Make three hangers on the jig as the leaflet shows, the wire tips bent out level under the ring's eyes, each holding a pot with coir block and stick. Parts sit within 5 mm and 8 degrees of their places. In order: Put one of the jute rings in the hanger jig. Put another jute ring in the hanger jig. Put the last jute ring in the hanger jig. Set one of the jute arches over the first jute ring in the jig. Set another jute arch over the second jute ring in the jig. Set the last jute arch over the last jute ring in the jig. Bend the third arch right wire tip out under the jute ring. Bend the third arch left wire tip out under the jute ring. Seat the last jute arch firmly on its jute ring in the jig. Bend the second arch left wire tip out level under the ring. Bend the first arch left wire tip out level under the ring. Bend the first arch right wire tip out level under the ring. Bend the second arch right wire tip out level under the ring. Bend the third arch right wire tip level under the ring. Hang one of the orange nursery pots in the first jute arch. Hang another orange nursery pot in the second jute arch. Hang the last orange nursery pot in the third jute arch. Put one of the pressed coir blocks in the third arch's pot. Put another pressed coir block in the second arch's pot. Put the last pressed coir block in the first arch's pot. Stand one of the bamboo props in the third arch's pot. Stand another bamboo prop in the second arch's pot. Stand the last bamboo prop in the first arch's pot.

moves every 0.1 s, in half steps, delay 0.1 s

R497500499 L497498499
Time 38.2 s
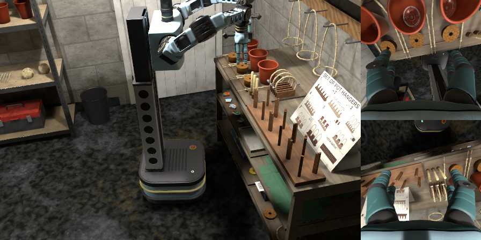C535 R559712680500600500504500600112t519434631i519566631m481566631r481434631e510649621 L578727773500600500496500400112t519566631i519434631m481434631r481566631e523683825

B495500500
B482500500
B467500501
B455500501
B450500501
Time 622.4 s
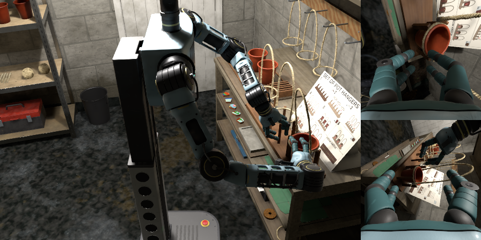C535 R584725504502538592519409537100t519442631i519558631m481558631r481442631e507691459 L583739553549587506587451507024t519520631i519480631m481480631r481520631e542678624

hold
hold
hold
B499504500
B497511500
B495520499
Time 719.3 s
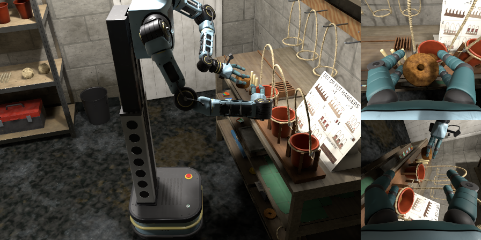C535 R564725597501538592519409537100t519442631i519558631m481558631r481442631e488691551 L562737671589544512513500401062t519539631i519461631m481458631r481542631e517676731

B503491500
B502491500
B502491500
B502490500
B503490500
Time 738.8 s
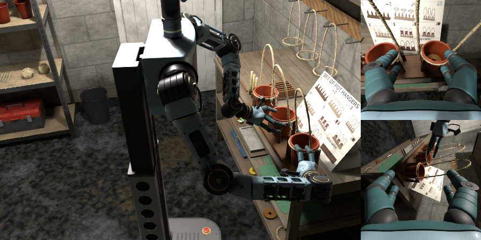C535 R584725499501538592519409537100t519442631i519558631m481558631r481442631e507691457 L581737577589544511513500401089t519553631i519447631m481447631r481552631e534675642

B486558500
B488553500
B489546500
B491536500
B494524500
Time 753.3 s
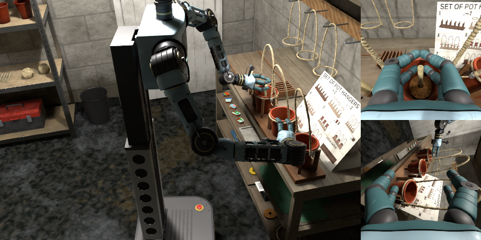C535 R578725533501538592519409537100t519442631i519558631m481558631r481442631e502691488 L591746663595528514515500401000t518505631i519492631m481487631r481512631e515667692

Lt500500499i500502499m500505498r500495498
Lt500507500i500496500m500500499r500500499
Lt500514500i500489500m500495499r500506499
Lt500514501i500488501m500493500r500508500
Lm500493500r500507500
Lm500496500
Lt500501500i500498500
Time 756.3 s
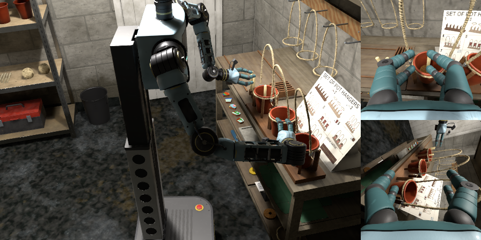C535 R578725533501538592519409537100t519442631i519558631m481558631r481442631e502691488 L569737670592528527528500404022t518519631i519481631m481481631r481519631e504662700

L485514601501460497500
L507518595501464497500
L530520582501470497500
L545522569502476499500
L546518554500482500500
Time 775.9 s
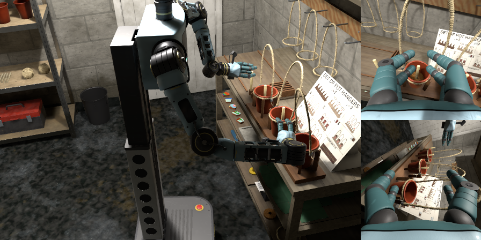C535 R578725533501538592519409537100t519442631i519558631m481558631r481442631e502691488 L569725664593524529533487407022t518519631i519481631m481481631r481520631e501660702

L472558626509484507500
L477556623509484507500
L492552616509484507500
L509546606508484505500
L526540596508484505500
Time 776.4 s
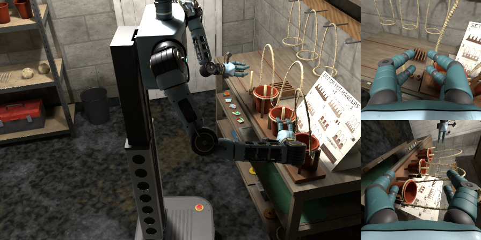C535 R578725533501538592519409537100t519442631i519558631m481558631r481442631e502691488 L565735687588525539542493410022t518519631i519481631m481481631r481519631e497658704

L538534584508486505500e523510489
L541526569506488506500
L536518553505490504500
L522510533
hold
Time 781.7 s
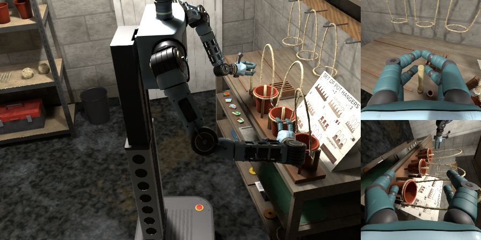C535 R578725533501538592519409537100t519442631i519558631m481558631r481442631e502691488 L581747711582526550552500415000t518508630i519494630m481489631r481512631e505664699

hold
hold
hold
L497476499
L495450499
L484426493
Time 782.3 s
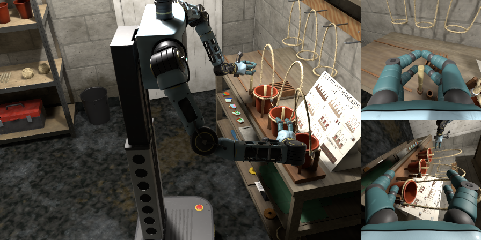C535 R578725533501538592519409537100t519442631i519558631m481558631r481442631e502691488 L581746710583526550552500415000t518508630i519494630m481489631r481512631e504663700

L473410486
L463402480
L455396475
L454398465501502497500
L457402451501506497500
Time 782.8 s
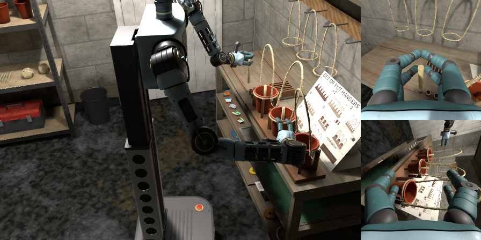C535 R578725533501538592519409537100t519442631i519558631m481558631r481442631e502691488 L574726707582527550552500415000t518508630i519494630m481489631r481512631e492648707

L465418428500510500500
L473434407500514500500
L485458388500518500500
L495476378500522500500
L502490373500524500500
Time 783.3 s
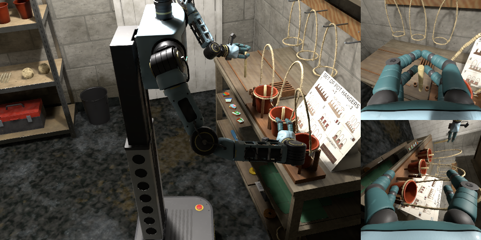C535 R578725533501538592519409537100t519442631i519558631m481558631r481442631e502691488 L569712691586527543545500411000t518508630i519494630m481489631r481512631e488644709

L504496372499524498500
L504498372499524498500
L504498372500524500500e557546478
L504498372500524500500e562544475
L504498372500524500500
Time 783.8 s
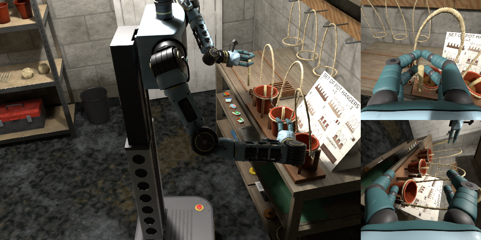C535 R578725533501538592519409537100t519442631i519558631m481558631r481442631e502691488 L570712664592527528530500405000t518508630i519494630m481489631r481512631e498653705

L506498371500522500500
L508498372498520501500
L511498373498516501500
L513500372498514501500
L517500372
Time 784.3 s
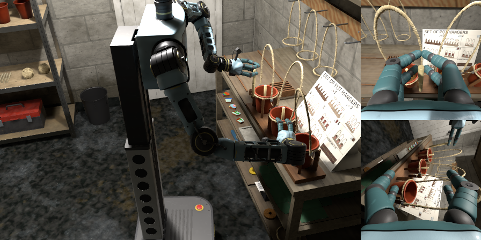C535 R578725533501538592519409537100t519442631i519558631m481558631r481442631e502691488 L572712638595527516516499401000t518508630i519494630m481489631r481512631e512664696

L520500372500506500500
L520500379e570552406
L518498389
L515498408
L511498428
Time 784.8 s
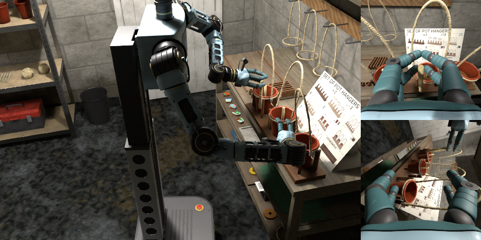C535 R578726533501538592519409537100t519442631i519558631m481558631r481442631e502691488 L576712615595527513513499401000t518508630i519494630m481489631r481512631e523674681

L505498458
hold
L499500494
hold
hold
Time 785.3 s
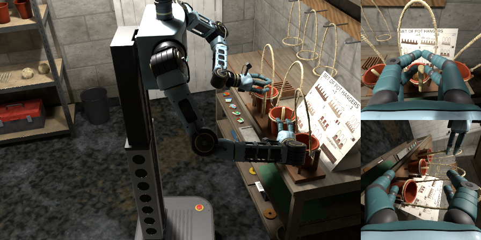C535 R578725533501538592519409537100t519442631i519558631m481558631r481442631e502691488 L578712605595528513513499401000t518508630i519494630m481489631r481512631e527677672

hold
hold
hold
L498500504
hold
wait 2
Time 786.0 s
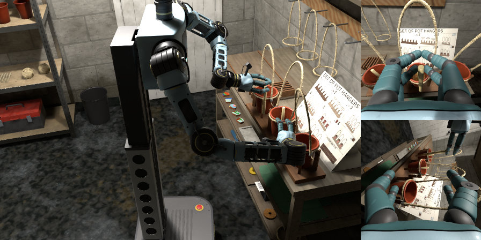C535 R578725533501538592519409537100t519442631i519558631m481558631r481442631e502691488 L578712605595528512513499401000t518508630i519494630m481489631r481512631e527677672

B500499500
B502493500
L498498501 B504483500
B507471499
B510460499
B512451499
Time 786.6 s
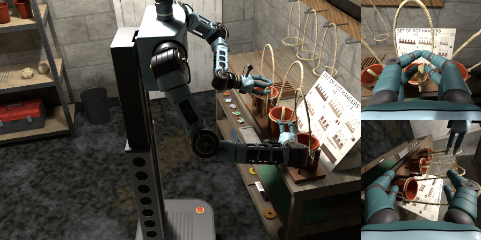C535 R579725528501539592519409538100t519442631i519558631m481558631r481442631e503691481 L579712600595528512513499401000t518508630i519494630m481489631r481512631e528677665

B513446499
B513444499
B513445499
B512449499
B511456499
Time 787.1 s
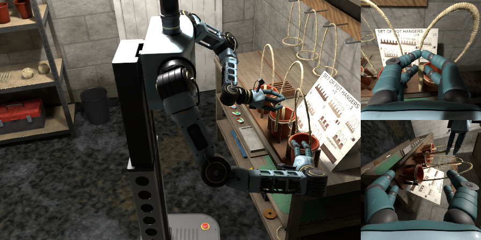C535 R585726496501538593519409537100t519442631i519558631m481558631r481442631e508691451 L585712568595528512512499401000t518508630i519494630m481489631r481512631e534677636

B509466499
B506477500
B502489500
hold
hold
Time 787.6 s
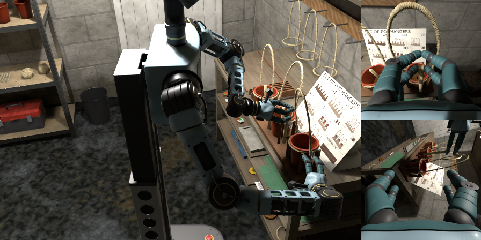C535 R588726479501538593519409537100t519442631i519558631m481558631r481442631e511691434 L589712551595528512512500401000t518508630i519494630m481489631r481512631e538677620

hold
hold
hold
hold
hold
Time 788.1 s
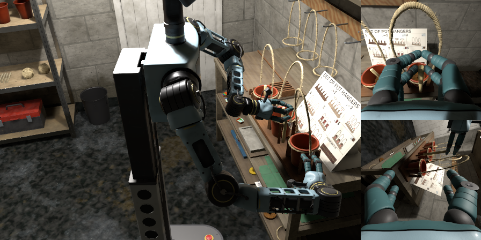C535 R588726479502538592519409537100t519442631i519558631m481558631r481442631e511691435 L588712552595528512512499401000t518508630i519494630m481489631r481512631e538677619

hold
hold
hold
hold
L517502506
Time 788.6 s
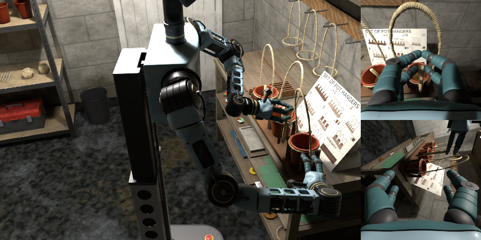C535 R588725480502538592519409537100t519442631i519558631m481558631r481442631e511691435 L588712552595528512512499401000t518508630i519494630m481489631r481512631e538677619

L539504514
L560506523
L571510526500502500500
L573522525
L568534520
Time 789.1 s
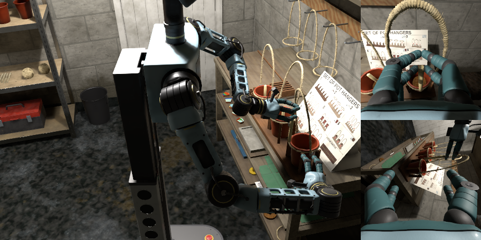C535 R588725479502538592519409537100t519442631i519558631m481558631r481442631e511691435 L597713554595527512512500401000t518508630i519494630m481489631r481512631e539675621

L559546517
L549554513
L540560509
L529562506
L518558503
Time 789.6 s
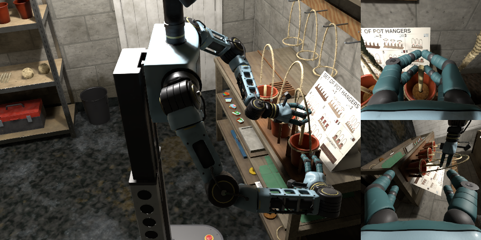C535 R588725479502538592519409537100t519442631i519558631m481558631r481442631e511691434 L609723557596527511512500401000t518508630i519494630m481489631r481512631e539675619

L510550501
L503534501
hold
hold
L498500501
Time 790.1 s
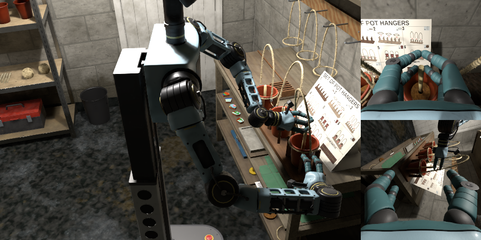C535 R588725479502538592519409537100t519442631i519558631m481558631r481442631e511691434 L612732558596527511512500401000t518508630i519494630m481489631r481512631e539679615

hold
hold
L497508499
L497518499
L496524498
L497526499
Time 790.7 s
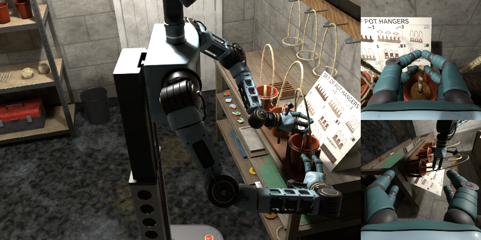C535 R588725479502538592519409537100t519442631i519558631m481558631r481442631e511691434 L612734558596527511512499401000t518508630i519494630m481489631r481512631e539679614

L497530502
L498534504
L498540501
L498544501
L498540501
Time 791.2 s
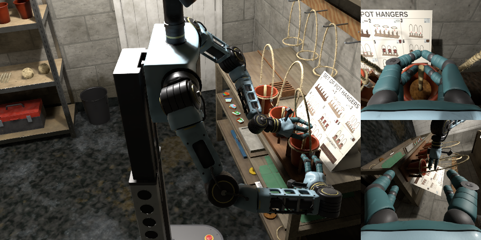C535 R588725479502538592519409537100t519442631i519558631m481558631r481442631e511691434 L612742558596527511512500401000t518508630i519494630m481489631r481512631e538683610

L498532501
hold
L497510502
hold
hold
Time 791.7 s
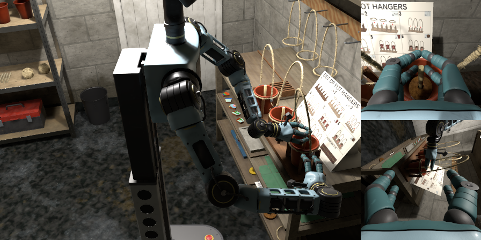C535 R588725479502538592519409537100t519442631i519558631m481558631r481442631e511691434 L612746558596527511511500401000t518508630i519494630m481489631r481512631e537684608

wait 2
Lt500501500i500499500m500503499r500497499
Lt500508501i500491501m500496500r500503500
Lt500512501i500487501m500492500r500507500
Li500488501m500492500r500507500
Li500492500
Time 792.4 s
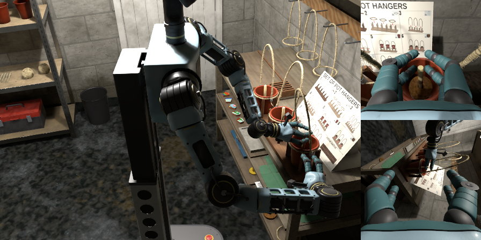C535 R588725479502538592519409537100t519442631i519558631m481558631r481442631e511691434 L612746558595528511511500401015t518517631i519485631m481484631r481516631e537684608

hold
hold
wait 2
L496498500
L483492498
L467484496
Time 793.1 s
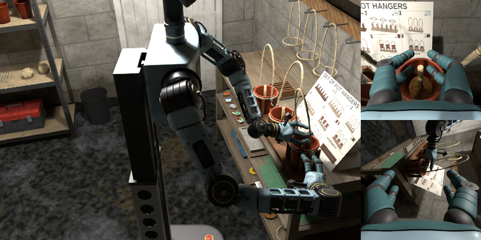C535 R588725479502538592519409537100t519442631i519558631m481558631r481442631e511691434 L612746558595528511512500401024t518520631i519480631m481480631r481520632e537684608

L454476492
L447472492
L438466490
L433462488
L437462488
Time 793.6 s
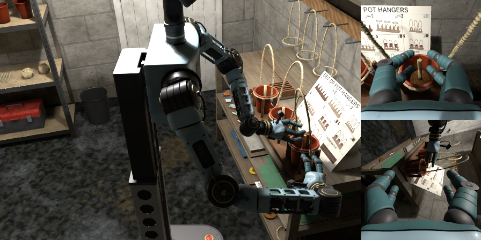C535 R588725479502538592519409537100t519442631i519558631m481558631r481442631e511691434 L602741556595528511511500401024t518520631i519480631m481480631r481520632e536684612

L447468489
L465480495
hold
L493496500
hold
